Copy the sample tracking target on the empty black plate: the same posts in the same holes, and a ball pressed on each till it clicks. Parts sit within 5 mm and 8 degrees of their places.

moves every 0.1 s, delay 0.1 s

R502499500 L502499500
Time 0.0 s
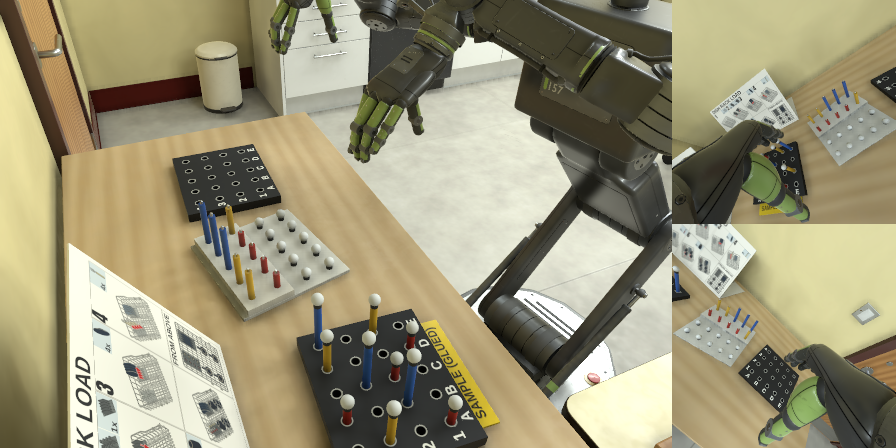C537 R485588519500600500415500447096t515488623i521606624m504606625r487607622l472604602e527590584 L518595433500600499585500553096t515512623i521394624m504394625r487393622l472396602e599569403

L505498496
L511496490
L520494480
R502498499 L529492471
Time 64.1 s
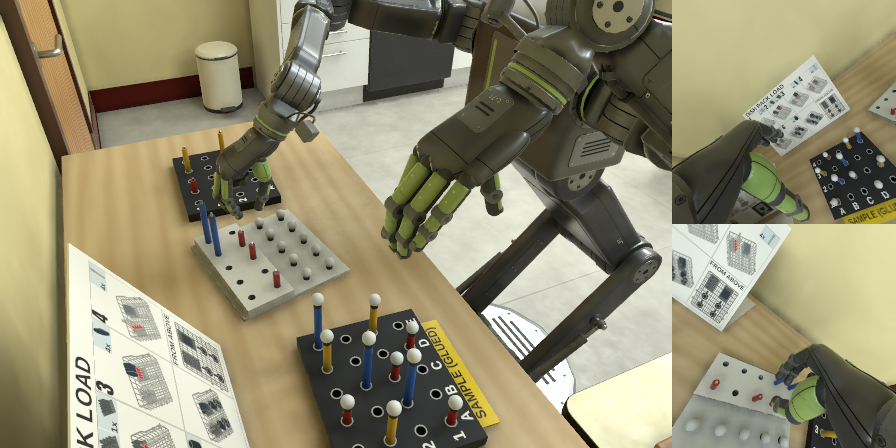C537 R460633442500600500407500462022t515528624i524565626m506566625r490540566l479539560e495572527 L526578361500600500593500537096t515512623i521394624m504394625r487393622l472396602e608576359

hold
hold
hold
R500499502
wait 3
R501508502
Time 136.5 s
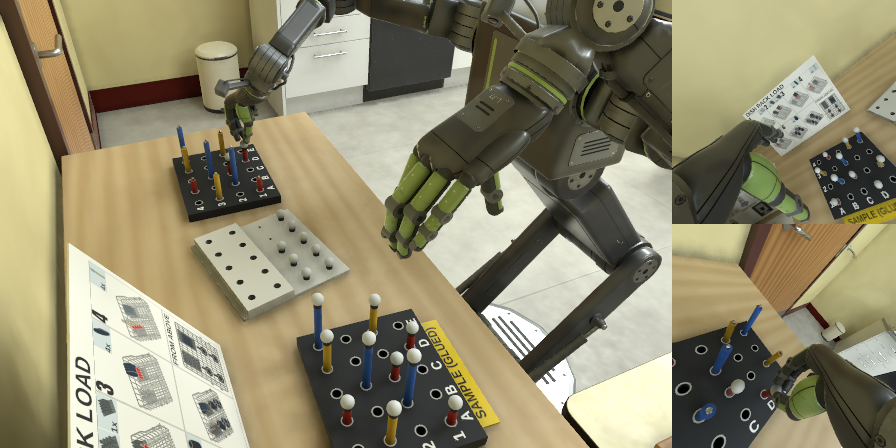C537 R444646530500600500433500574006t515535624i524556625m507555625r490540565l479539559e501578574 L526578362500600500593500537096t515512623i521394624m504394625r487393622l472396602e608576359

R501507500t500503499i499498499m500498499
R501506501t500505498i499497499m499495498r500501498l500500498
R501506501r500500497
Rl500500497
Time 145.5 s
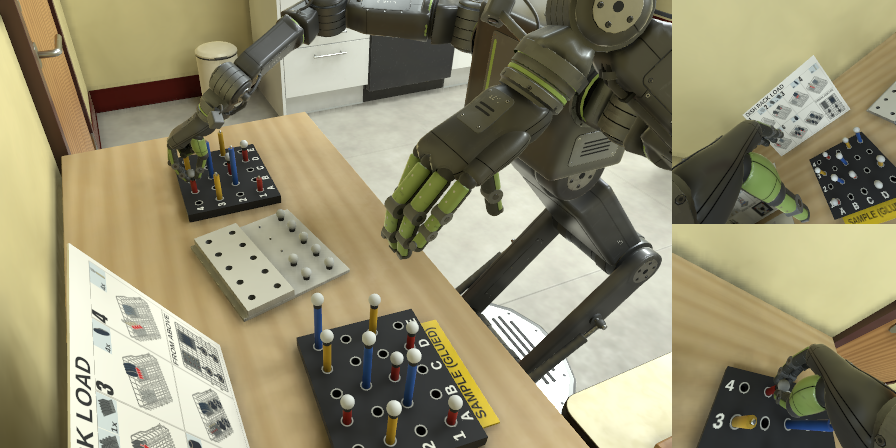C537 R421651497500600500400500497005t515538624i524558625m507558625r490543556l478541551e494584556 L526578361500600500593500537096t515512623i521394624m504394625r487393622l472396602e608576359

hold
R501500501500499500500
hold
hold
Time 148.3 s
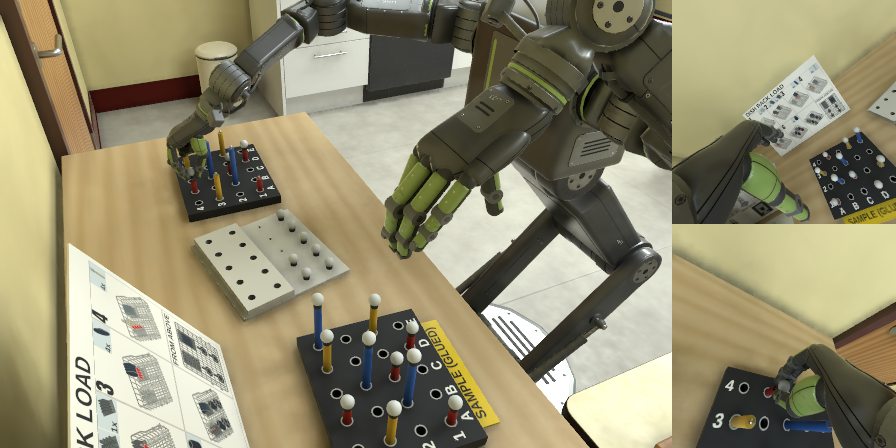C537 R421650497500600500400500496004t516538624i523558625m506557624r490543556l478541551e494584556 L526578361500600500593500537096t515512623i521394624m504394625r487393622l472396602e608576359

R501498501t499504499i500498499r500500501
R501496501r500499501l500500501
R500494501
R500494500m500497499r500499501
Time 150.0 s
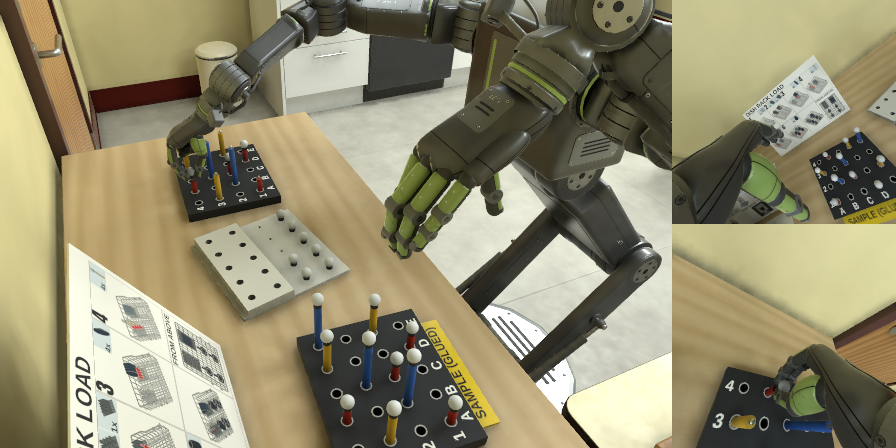C537 R421650497500600500400500496005t515538624i524558625m506558625r490542558l478541552e494584556 L526578361500600500593500537096t515512623i521394624m504394625r487393622l472396602e608576359

hold
R501499501i499497499m500496498
Rt500506498m500495498r500501499
Rl500500499
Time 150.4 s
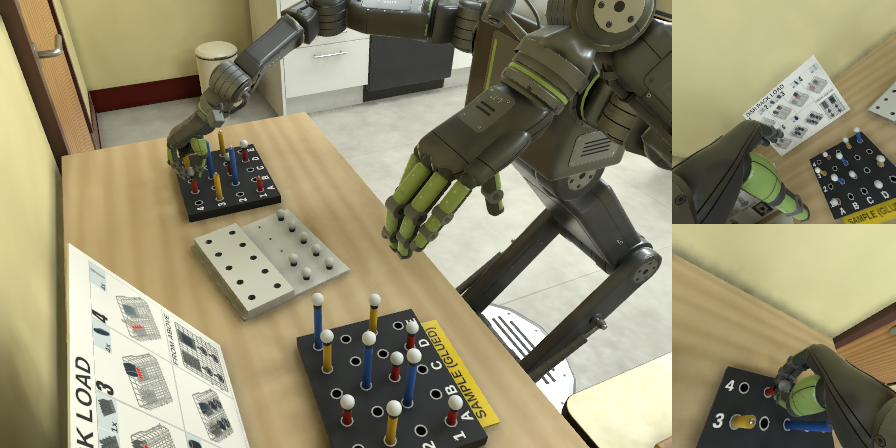C537 R421650497500600500400500496004t515538624i523558624m506558625r490542558l478541552e494584556 L526578361500600500593500537096t515512623i521394624m504394625r487393622l472396602e608576359

hold
hold
hold
R500498501
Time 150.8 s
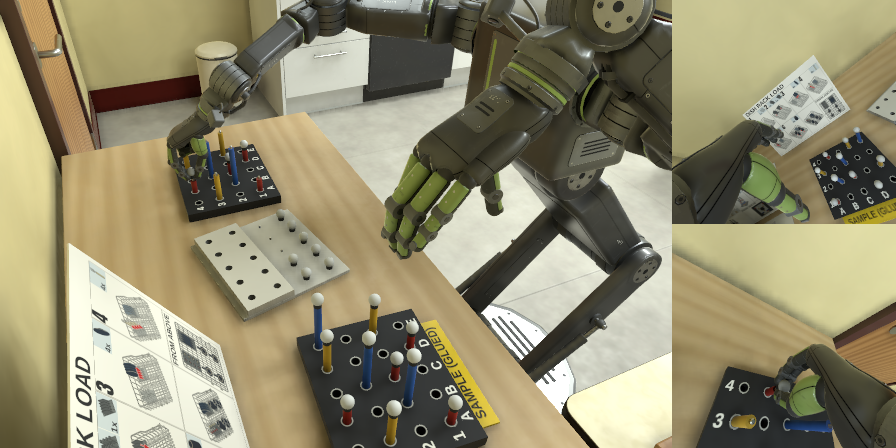C537 R421650497500600500400500496004t515538624i523557624m507557625r490543557l478541551e494584556 L526578361500600500593500537096t515512623i521394624m504394625r487393622l472396602e608576359

hold
R501496501
R501494501
R501494501
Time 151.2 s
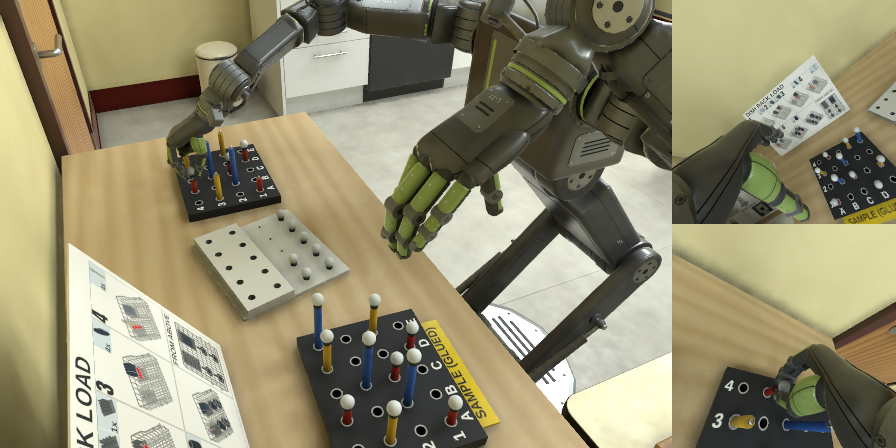C537 R421650498500600500400500496004t515538624i523558624m507557625r490543557l478541551e494584556 L526578361500600500593500537096t515512623i521394624m504394625r487393622l472396602e608576359

hold
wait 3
R501499500
R501501499
R502503498
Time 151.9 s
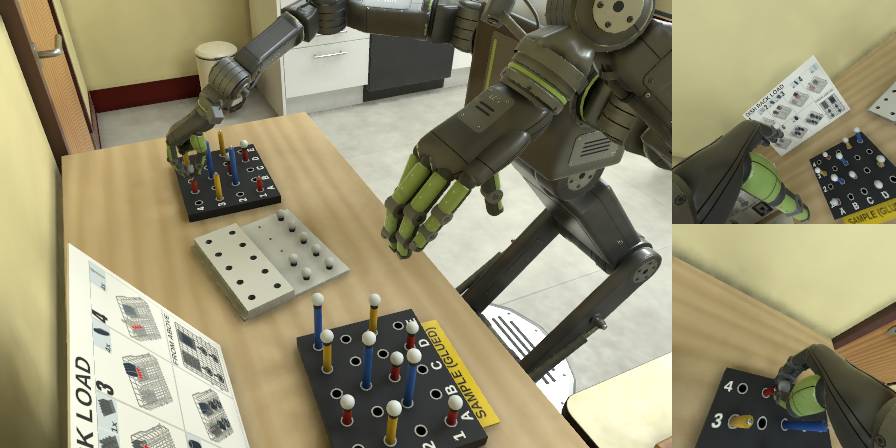C537 R421649497500600500400500496004t515538624i523558624m507557625r490543557l478541551e494583556 L526578361500600500593500537096t515512623i521394624m504394625r487393622l472396602e608576359

R501504499
R501503500
R500502502
hold
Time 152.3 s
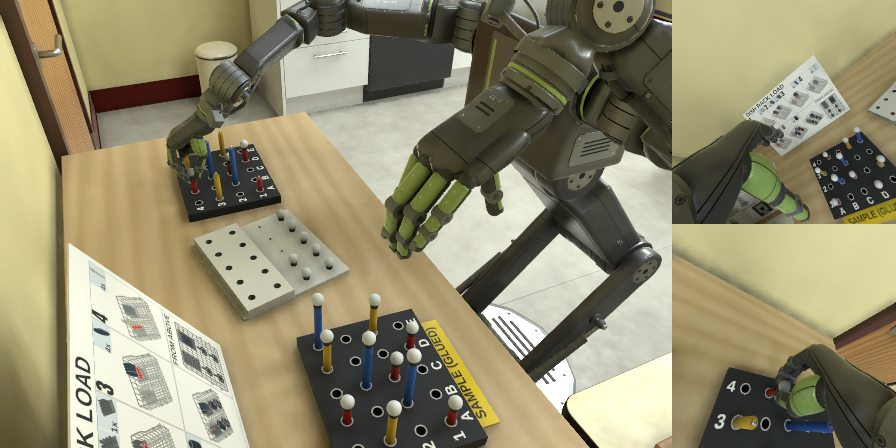C537 R421650497500600500400500496004t515538624i523557624m507557625r490543557l478541551e494584556 L526578361500600500593500537096t515512623i521394624m504394625r487393622l472396602e608576359

R501502502
R501501501
hold
hold
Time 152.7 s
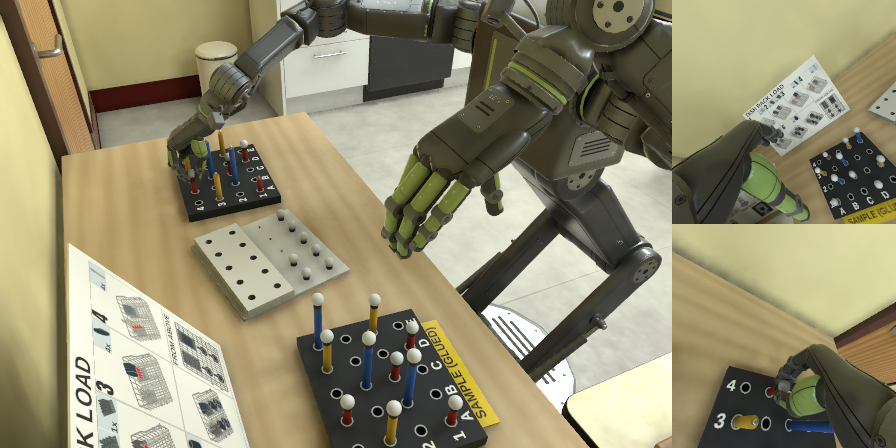C537 R421651497500600500400500496004t515538624i523557624m507557625r490543557l478541551e494584556 L526578361500600500593500537096t515512623i521394624m504394625r487393622l472396602e608576359

R501500501t501505499i500498500m499497499r500500499
Rt500502500i500499500m500499500
R501500501t500499500i500501500m500501500r500500501
Rt500497500i500503500m501503500r500500501
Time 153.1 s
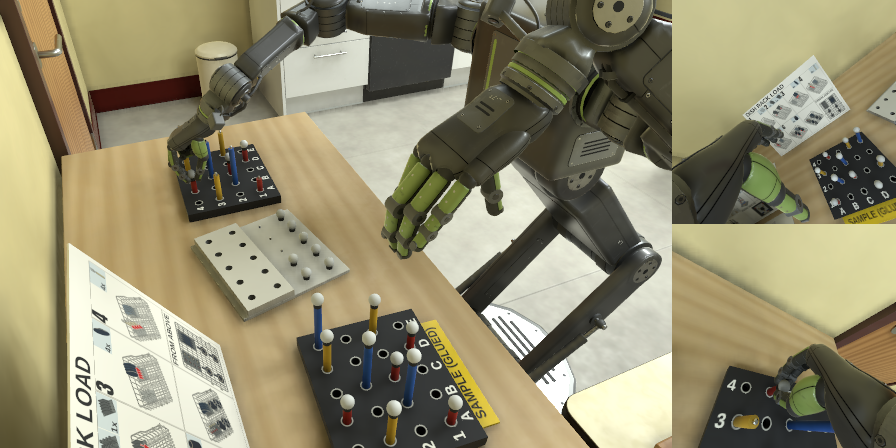C537 R421651497500600500400500496005t515538624i524558625m506558625r490543556l478541551e494584556 L526578361500600500593500537096t515512623i521394624m504394625r487393622l472396602e608576359

R501498501t500495500i500506500m500505500
R501496500t500489499i500511500m500510500r500498503l500500503
R501491500t500491500i500507500m500507500r500498504l500499503
R501488500r500499503l501498506
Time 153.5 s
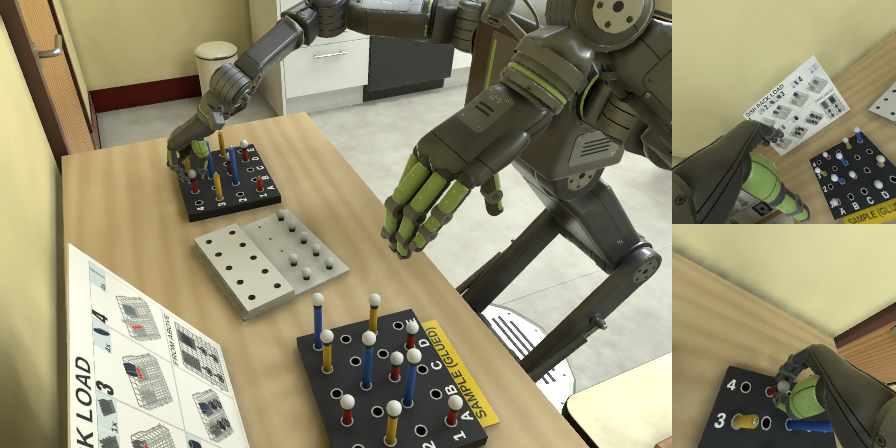C537 R421651497500600500400500496016t515532624i523564625m507563625r490542558l478541552e494584556 L526578361500600500593500537096t515512623i521394624m504394625r487393622l472396602e608576359

R500487501r500498503
R500489502r500498503l500500503
R500493502i500500501r500499503l500500502
hold
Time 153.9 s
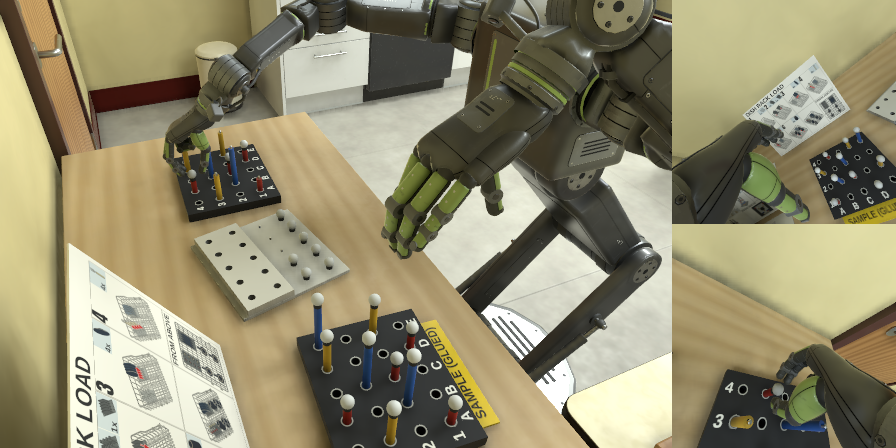C537 R421646497500600500400500496026t515526624i523567625m507567625r490539563l478540558e494582556 L526578361500600500593500537096t515512623i521394624m504394625r487393622l472396602e608576359

Rr500500502
Rr500500502l501500501
Rt500505500i500494500m500496500r500501502
R501498501
R501497501t500505500i500494500m500496501
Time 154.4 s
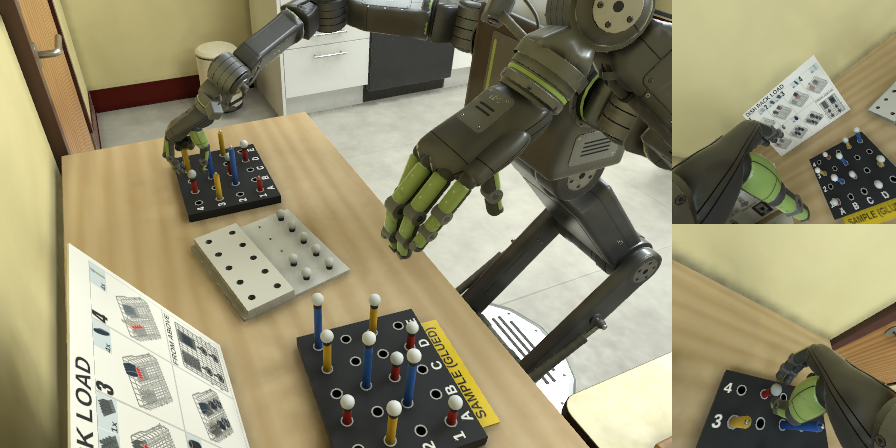C537 R421646497500600500400500496020t515529624i524564626m507564625r490540566l479540559e494582556 L526578361500600500593500537096t515512623i521394624m504394625r487393622l472396602e608576359

Rt500505500i500494500m500496501
Rt500505500i500494500m500495500
Rt500505500m500494500
Rt500505500m500495500
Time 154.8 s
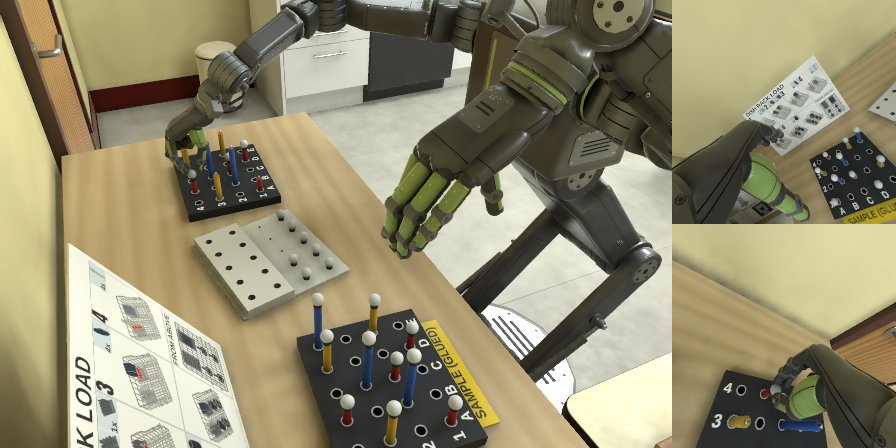C537 R421646497500600500400500496008t515535625i524557626m507559626r490540566l479540559e494582556 L526578361500600500593500537096t515512623i521394624m504394625r487393622l472396602e608576359

R501501501t501505499i500496499m499497499r500500499
R501502501t500501500i500499500r499500500
R501504501t500501500m500499500
R501506501t500499500i500501500
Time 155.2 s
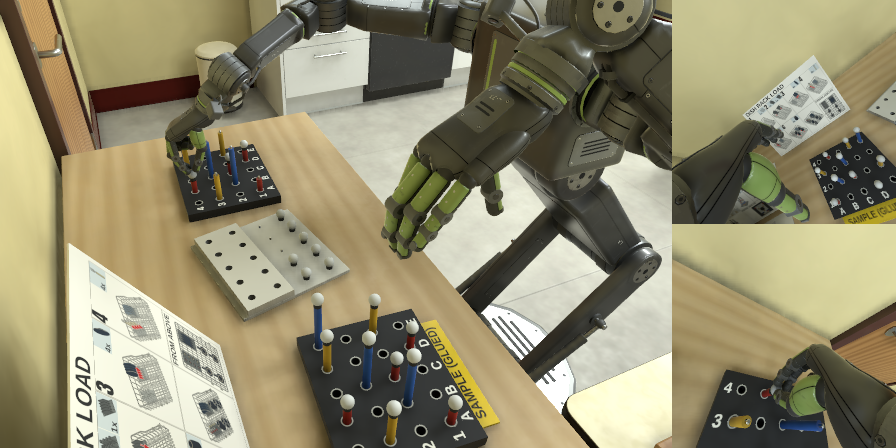C537 R421646497500600500400500496002t515538624i524555626m506556625r490540566l479540559e494582556 L526578361500600500593500537096t515512623i521394624m504394625r487393622l472396602e608576359

R501507501
R501509501i500501500
hold
Rt500501500i500501500m500499499
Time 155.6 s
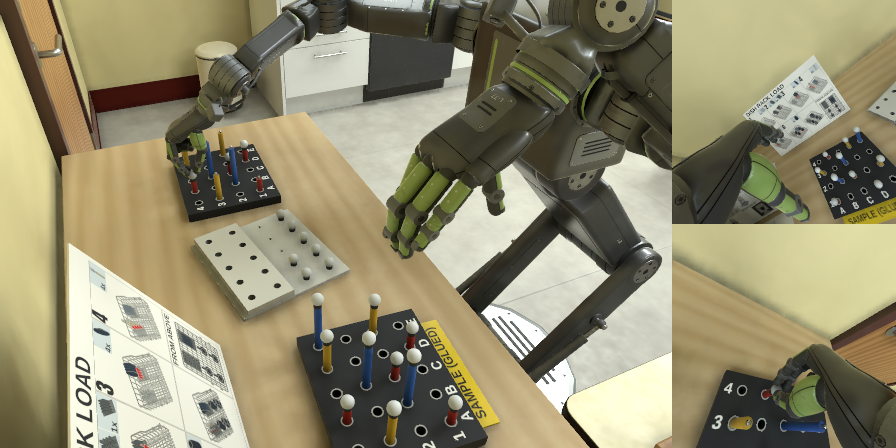C537 R421647497499600500400499496004t515537624i524556625m506557626r490540566l479540559e494583556 L526578361500600500593500537096t515512623i521394624m504394625r487393622l472396602e608576359

hold
R502505501t500503500m500498499
R502504501500500500500t500504500m500497499
R502500502t500502500m500499500
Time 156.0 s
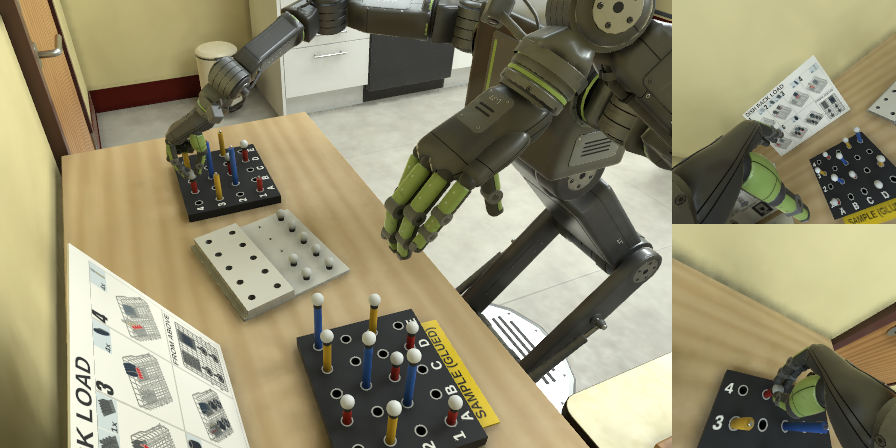C537 R421648497499600500400499496007t515535625i524557626m507558626r490540566l479540559e494583556 L526578361500600500593500537096t515512623i521394624m504394625r487393622l472396602e608576359

R502493502t500500499
R502483500t500498500i500502500m500501500
R505472498t500496499i500504500m500504499
R512470494t500492500i500509500m500509499
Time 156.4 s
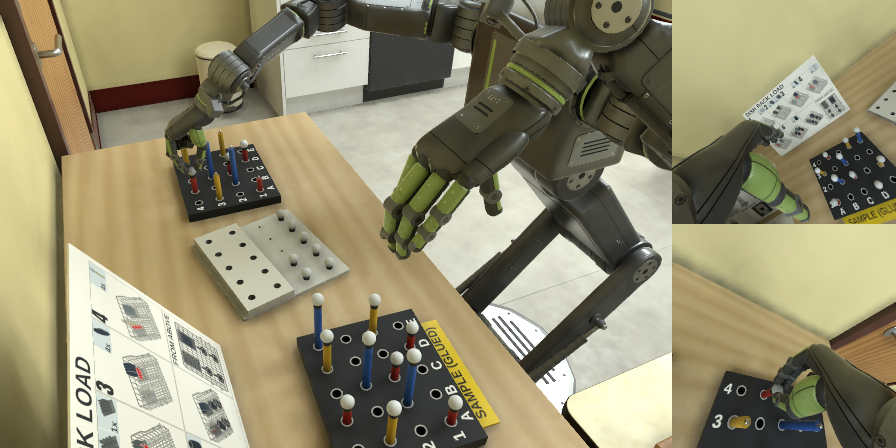C537 R421644497500600500400500496009t515534625i524558626m507558626r490540566l479540559e495582557 L526578361500600500593500537096t515512623i521394624m504394625r487393622l472396602e608576359

R523478487t500492500i500509500m500509500
R532490480t500495500i500506500m500506500
R538501475
R541507473
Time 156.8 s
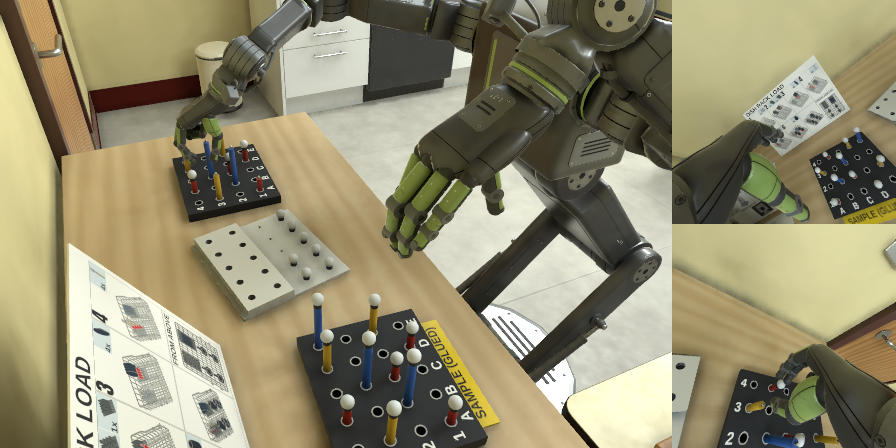C537 R434637489499600500400499496026t515526625i524567626m507567625r490540566l479540559e495576557 L526578361500600500593500537096t515512623i521394624m504394625r487393622l472396602e608576359

R543509473
R543510474500500499500
R543511473e497498482
R543511473
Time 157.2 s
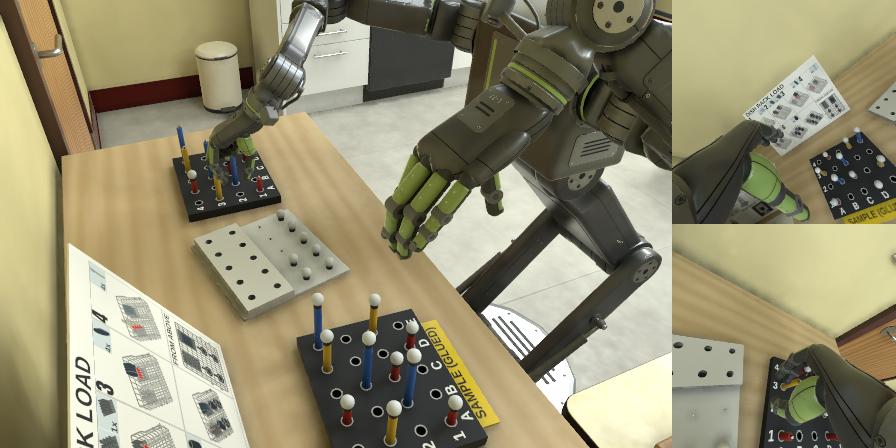C537 R452642477500600500400500496026t515526625i524567626m507568625r490540566l479540559e494576551 L526578361500600500593500537096t515512623i521394624m504394625r487393622l472396602e608576359

R542510473
R542511474
R542511474
R540512476
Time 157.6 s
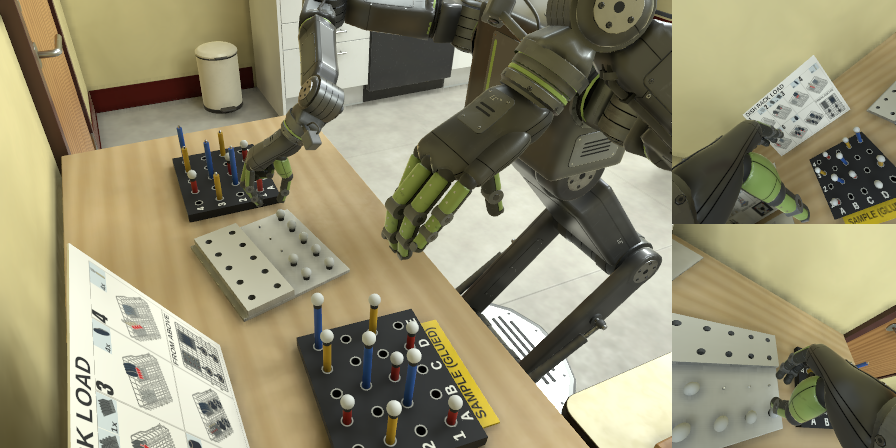C537 R468646466499600500400499496026t515526625i524567626m507568625r490540566l479540559e493577543 L526578361500600500593500537096t515512623i521394624m504394625r487393622l472396602e608576359

R535513479
R527514484
R517512491
R508509497
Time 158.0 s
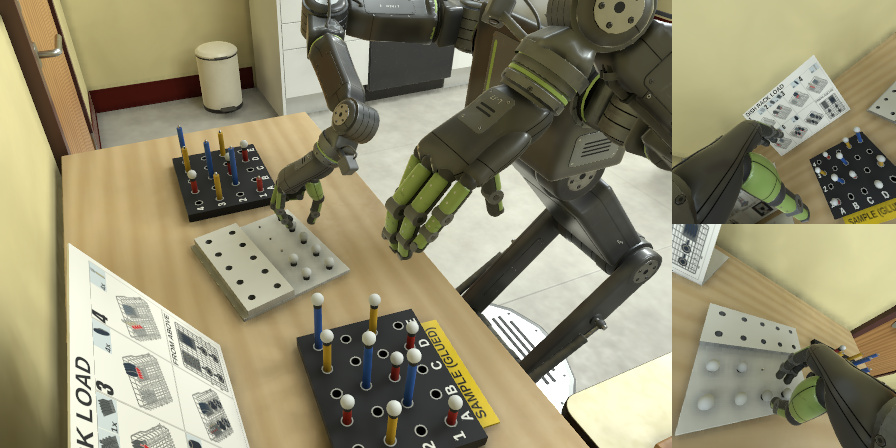C537 R481652458499600500400499496026t515526625i524567626m507568625r490540566l479540559e493581532 L526578361500600500593500537096t515512623i521394624m504394625r487393622l472396602e608576359

R503506500
R500503501
hold
hold
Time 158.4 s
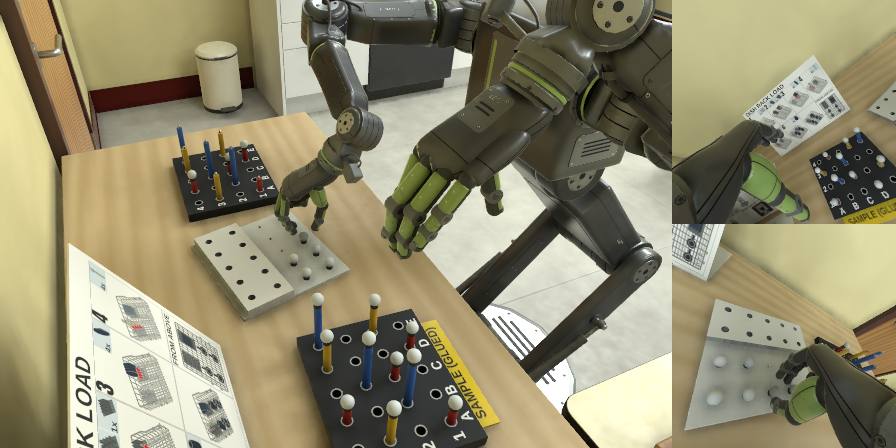C537 R482655457500600500400500496026t515526625i524567626m507568625r490540566l479540559e493582530 L526578361500600500593500537096t515512623i521394624m504394625r487393622l472396602e608576359

R501505502
R501511502
R500513502
R500511502
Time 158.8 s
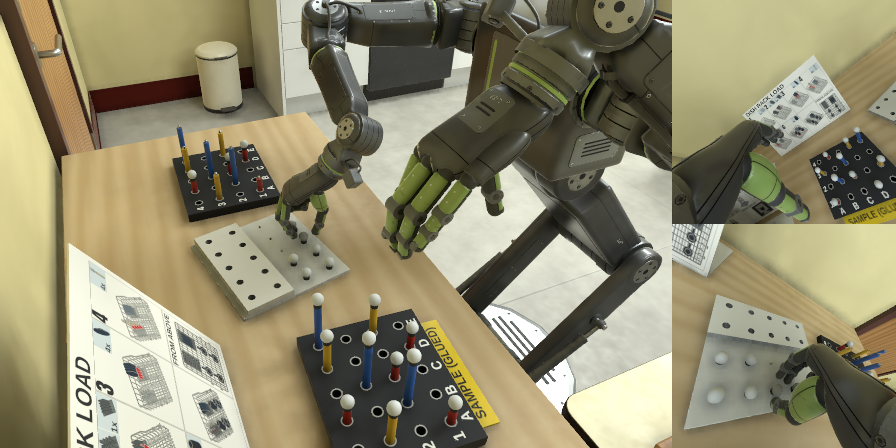C537 R482658457500600500400500496026t515526625i524567626m507568625r490540566l479540559e493584529 L526578361500600500593500537096t515512623i521394624m504394625r487393622l472396602e608576359

R501509501
R501506501
hold
hold
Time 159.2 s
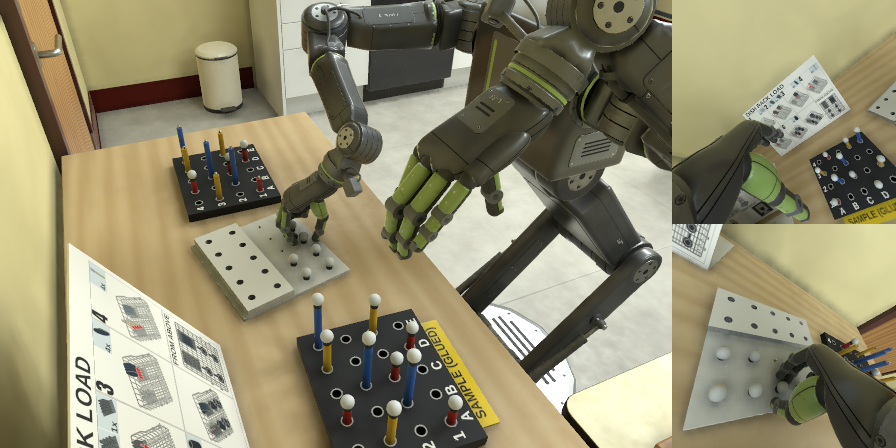C537 R482662457500600500400500496026t515526625i524567626m507568625r490540566l479540559e493587529 L526578361500600500593500537096t515512623i521394624m504394625r487393622l472396602e608576359

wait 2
Rt500506500i500494500m500495500
hold
Rt500506500i500494500m500495500
R500500501t500505500i500494500m500495500
Rt500505500i500495500m500495500
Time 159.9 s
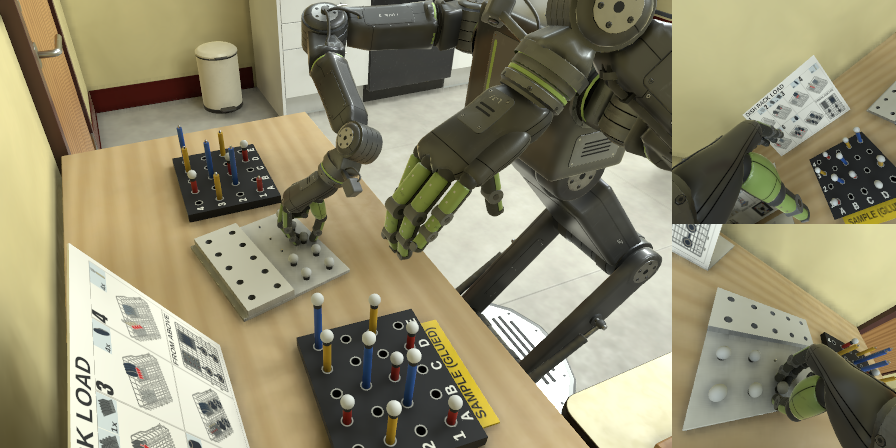C537 R482662457500600500400500496014t515532625i524561626m507562625r490540566l479540559e493587529 L526578361500600500593500537096t515512623i521394624m504394625r487393622l472396602e608576359

Rm500495500
Rt500504499i499497499m500498499r500500499
Rt501509497i499496498m499496498r500500497l500500497
Rt501508497m499497498
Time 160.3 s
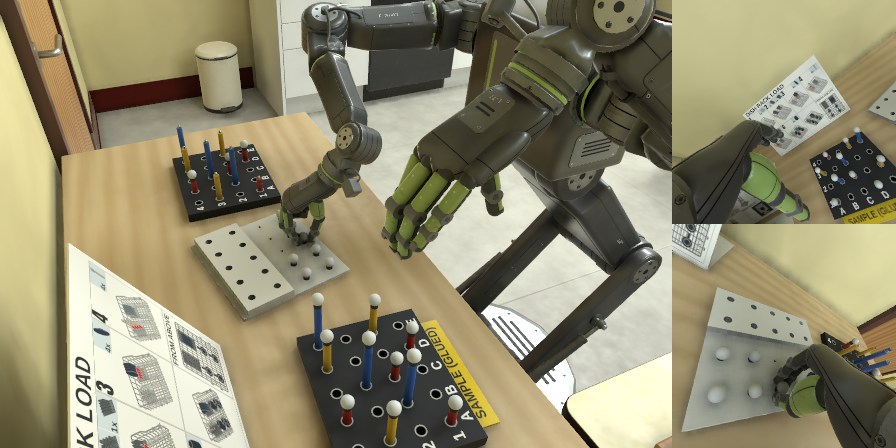C537 R482662457500600500400500496009t515535625i524558626m507559626r490540566l479540559e493587529 L526578361500600500593500537096t515512623i521394624m504394625r487393622l472396602e608576359

R501499501r500500497
R501497501m500496498r500500497l501501498
R500490501t500503499i499498500m500498499l501501498
R499481503r500500497l501501498
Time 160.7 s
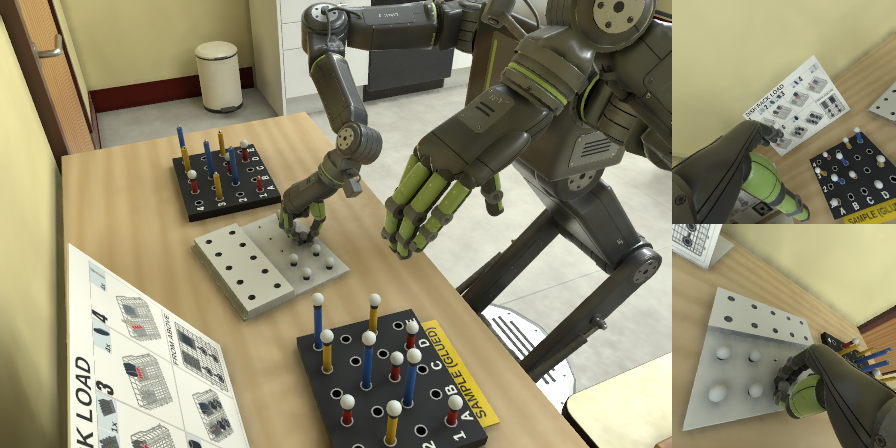C537 R482662457500600500400500496006t515537624i524557625m506559625r490540562l479540556e493587529 L526578361500600500593500537096t515512623i521394624m504394625r487393622l472396602e608576359

R495473510500498500500r500501498l500500498
R489469519500497500500i500498499r500501498l500500498
R482475530500496500500
R477484540500495500500
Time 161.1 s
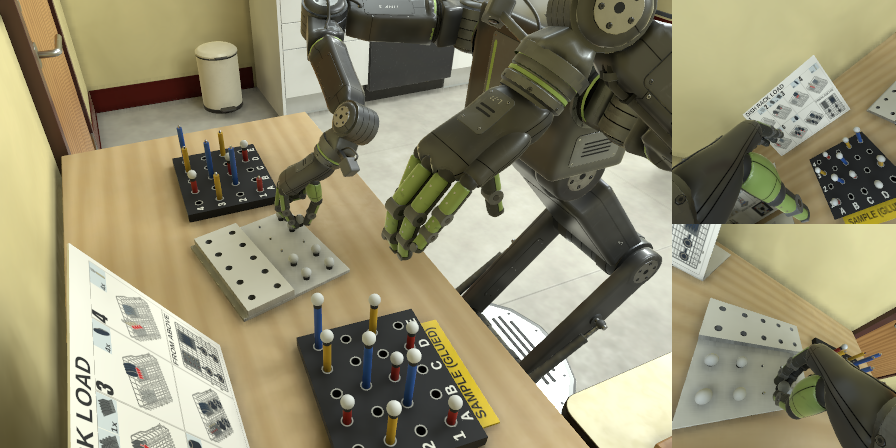C537 R480652461499600500400499494006t515536624i523557625m506559625r490540560l478541554e493580535 L526578361500600500593500537096t515512623i521394624m504394625r487393622l472396602e608576359

R473489545500495500500
R472491546500494500500
R473492546500494500500
R474493545500495500500t499504499m500497499r500501499
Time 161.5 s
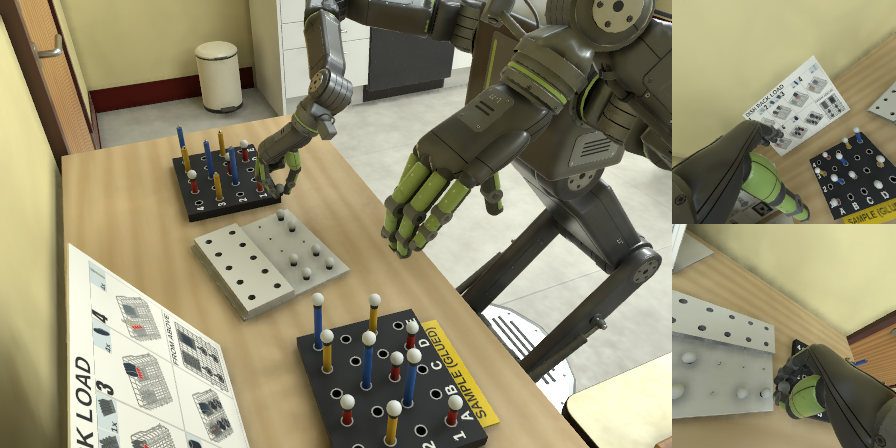C537 R469646479500600500401500486006t515536624i524557625m506559625r490541559l478541553e495577557 L526578362500600500593500537096t515512623i521394624m504394625r487393622l472396602e608576359

R476497541500496500500t499505499i499497500e514499536
R480501534499497500500t499506498i499497499l500501499
R487505522m500496498r500501498
R494509511t500507498i500496499m500495498l500501498
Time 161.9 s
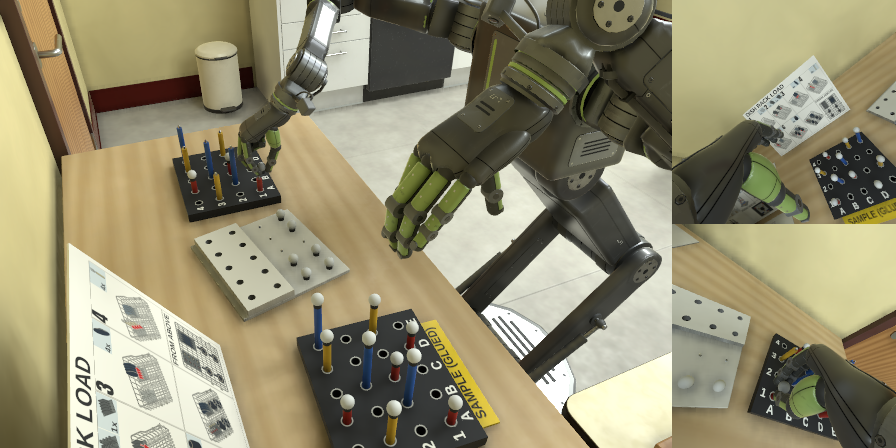C537 R458645497500600499402500479006t514537624i523556625m506559625r490542558l478541553e502577575 L526578362500600500593500537096t515512623i521394624m504394625r487393622l472396602e608576359

R499508504t500505498i500497499m500496498
R500504501t500504499i500498499m500497499l501500500
Rr500500501
R501500500i499499500l501499502
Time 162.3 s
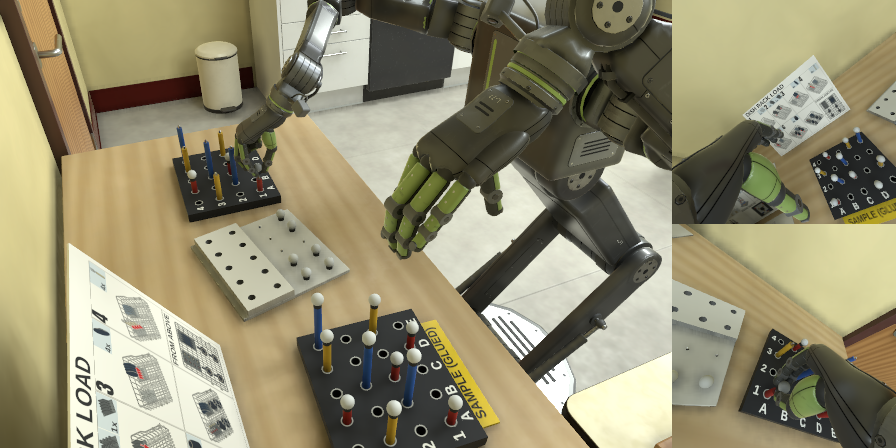C537 R457649498500600500402500479006t514536624i524556625m506559625r490542557l478542551e502579575 L526578361500600500593500537096t515512623i521394624m504394625r487393622l472396602e608576359

hold
hold
hold
R501499501500499500500
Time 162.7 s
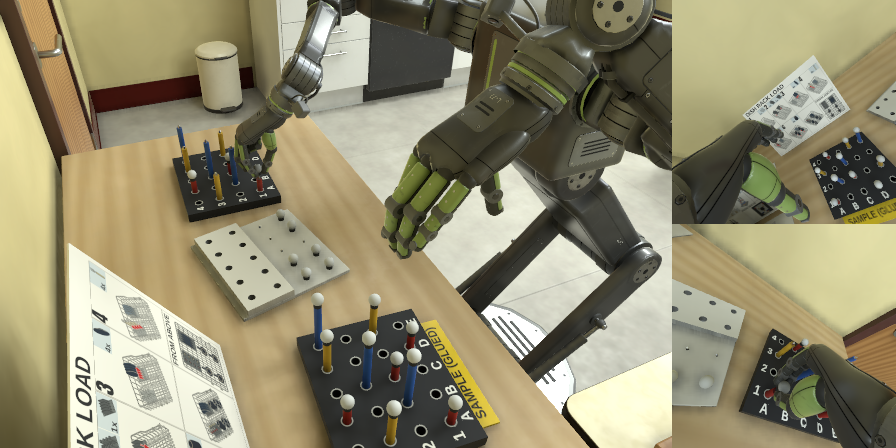C537 R457649498500600500402500480006t514536624i523556625m506559625r490542558l479541553e502579575 L526578362500600500593500537096t515512623i521394624m504394625r487393622l472396602e608576359

R501501502
R501502502
R501502501
R500501501
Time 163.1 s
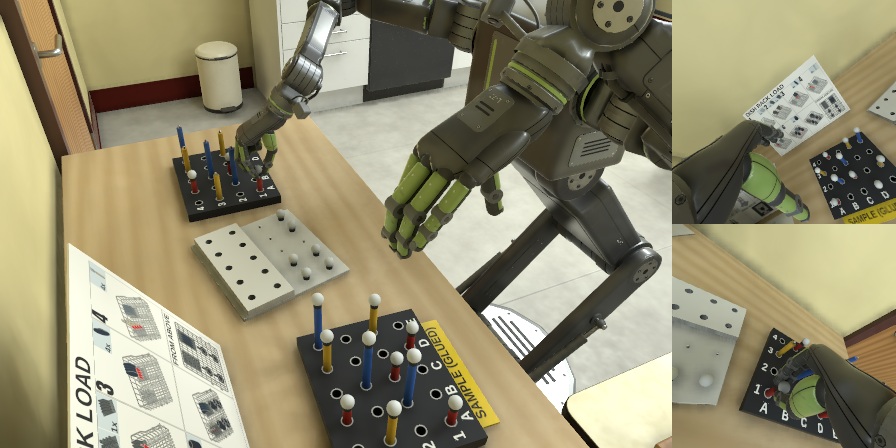C537 R457650499500600500402500479006t514536624i523556625m506559625r490542558l479541553e502579575 L526578362500600500593500537096t515512623i521394624m504394625r487393622l472396602e608576359

R500501501
R500501501
R500501501
R501501501
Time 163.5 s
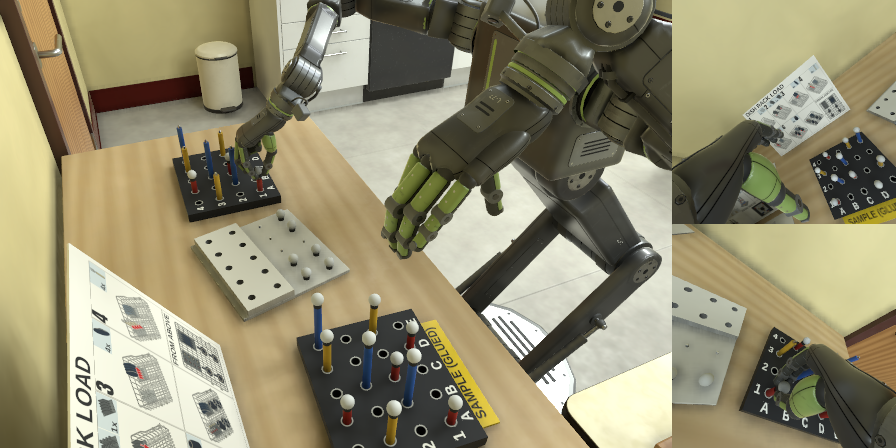C537 R457650499500600500402500479006t514536624i523556625m506559625r490542558l479541553e502579575 L526578361500600500593500537096t515512623i521394624m504394625r487393622l472396602e608576359

hold
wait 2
R500500500t500502499m500498499
Rt500501500i500499500m500499500
R501500501t500498500i500502500m500502500
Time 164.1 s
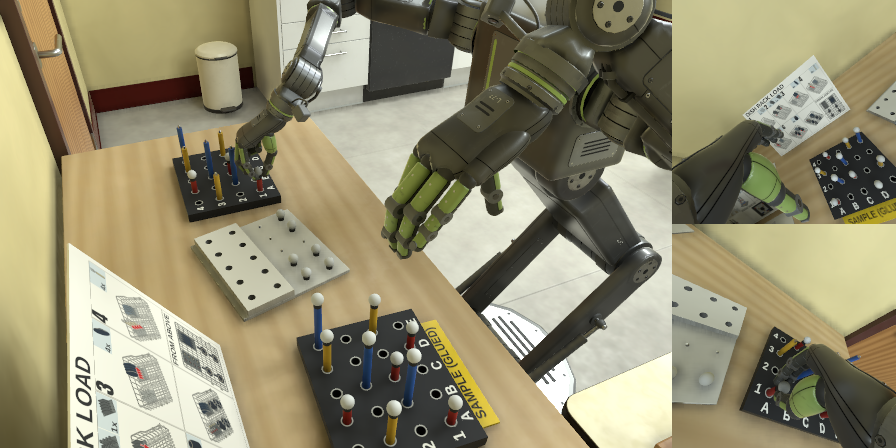C537 R457651499500600500402500479006t514536624i523556625m506559625r490542558l479541553e501580575 L526578362500600500593500537096t515512623i521394624m504394625r487393622l472396602e608576359

R502499501t500496500i500505500m500505500
R502498501t500491500i500510500m500509500r500500502l500500502
R502495501t501492500i500510500r500499505l500498503
R501491501m500504500r500500504l501498503
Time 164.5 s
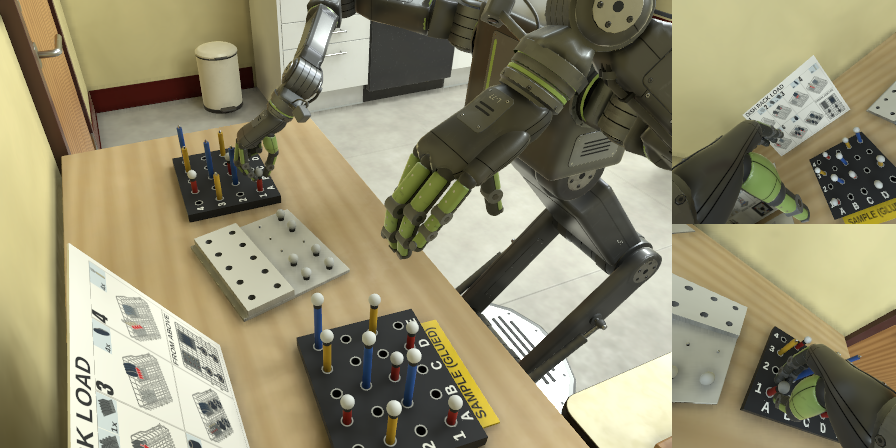C537 R457651499500600500402500479015t514532624i523561625m506564625r490542558l479541553e501580575 L526578362500600500593500537096t515512623i521394624m504394625r487393622l472396602e608576359

R501488501i500503500r500500503l500498503
R501488501r500500502
R500490501l500500502
R500494501r500500502
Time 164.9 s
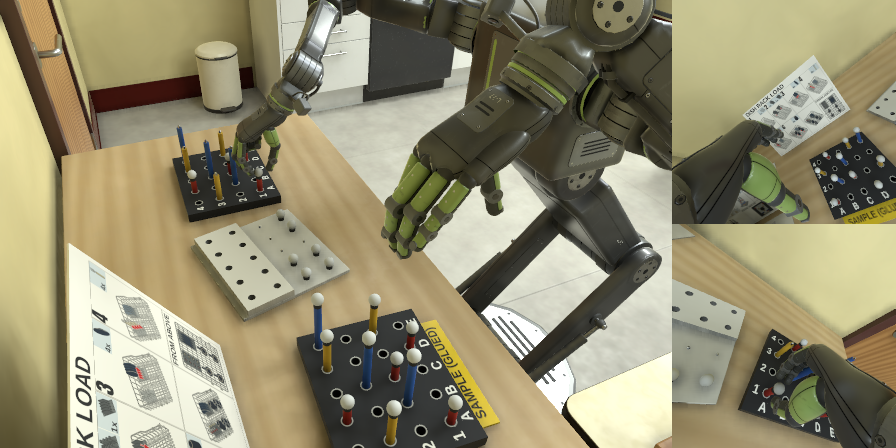C537 R457647499500600500402500479026t515527624i523568625m506568625r490541563l479538557e502578576 L526578362500600500593500537096t515512623i521394624m504394625r487393622l472396602e608576359

R500497501l501500502
Rr500500502
Rr500499501l500500501
Rt500504500i500495500m500495500r500499501
R501498500
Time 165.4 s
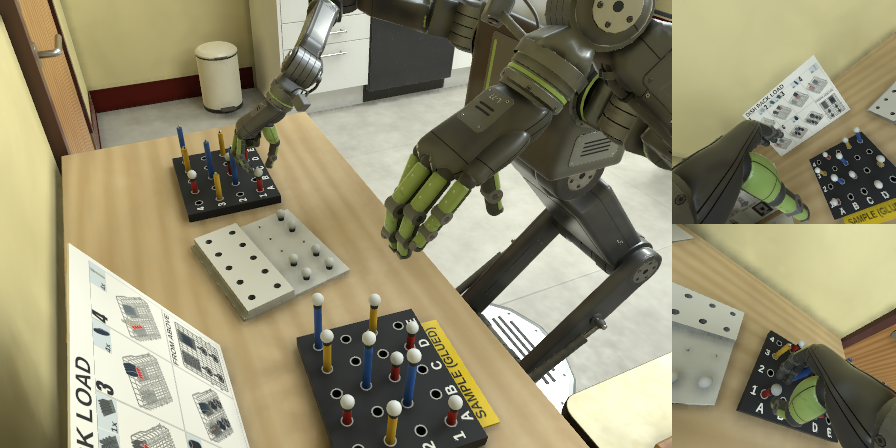C537 R457646499500600500402500479026t515527624i523567625m506568625r490541566l479538559e502578576 L526578362500600500593500537096t515512623i521394624m504394625r487393622l472396602e608576359

R501497500i500495500m500495500
Rt500503501i500495500m500495500
Ri500495500m500495500
Rt500503500i500494500m500495500
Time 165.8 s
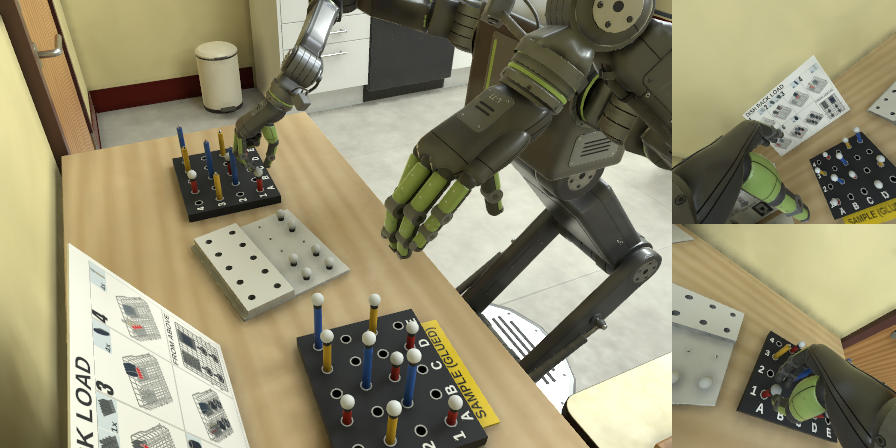C537 R457645499500600500402500479015t515531624i523561626m506561625r490540566l479539559e502578576 L526578362500600500593500537096t515512623i521394624m504394625r487393622l472396602e608576359

R500500501t500506500m500496500
R500501501t500502500i500499500m500499500
R501502501t501508498i500497499m500497499r500500499l500501499
R501504501t500503500i500499500m500499500r499500500l500501500
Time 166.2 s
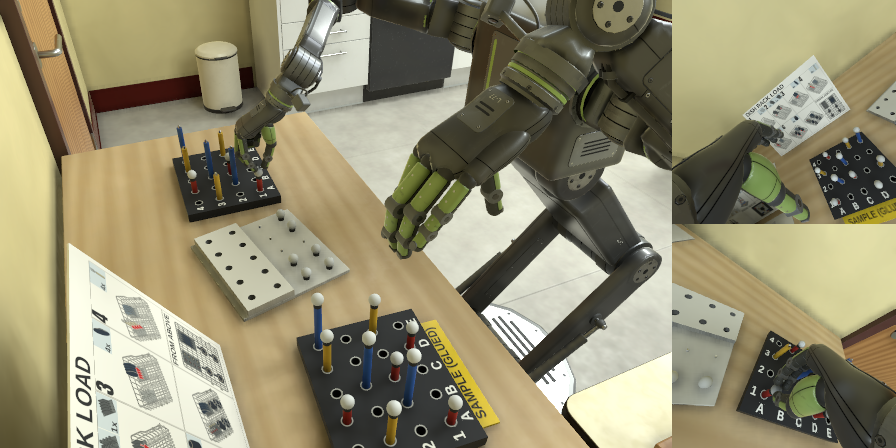C537 R457646499500600500402500479005t515536624i523556625m506556625r490540566l479539559e502578576 L526578362500600500593500537096t515512623i521394624m504394625r487393622l472396602e608576359

R501506501t500506498i500497499m500498499
R501506501t501508497i499495498m500496498r500500497l501500498
R502507501t500504499i499497499m500498499
R501507501l501500497
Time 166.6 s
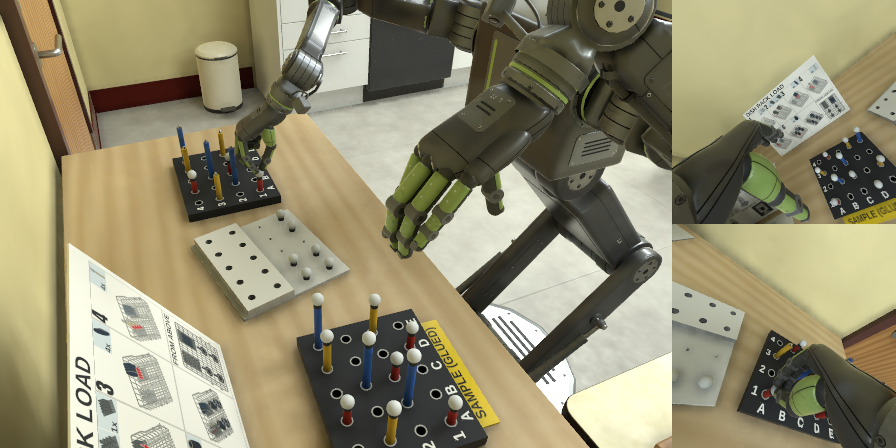C537 R457647499499600499402499479000t516540623i523553624m506556624r490540563l479539557e502579576 L526578361500600500593500537096t515512623i521394624m504394625r487393622l472396602e608576359

Rt500503499r500500497l500500498
Rl500500498
R502506502r500500497l500500498
R502504502
R502498502t500499500i500502500m500501500r500501500l501500500
